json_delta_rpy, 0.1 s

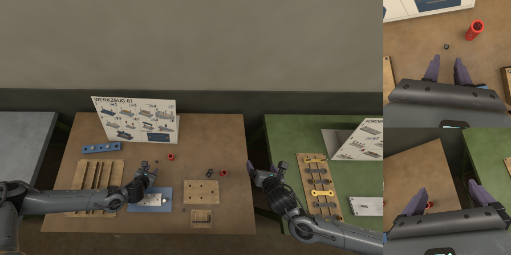R 311 -301 235, 62 -10 -78, -15 -99 0, 94. L 315 208 85, 51 -10 -85, -36 -93 -11, 34. Base. Head 0 69. Camera 216 0 951, 36 0 -93, 0 -100 0

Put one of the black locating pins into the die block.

{"left": {"position": {"x": 6.9, "y": -0.7, "z": -7.7}, "rotation": {"roll": -1.7, "pitch": -0.2, "yaw": 1.9}}}
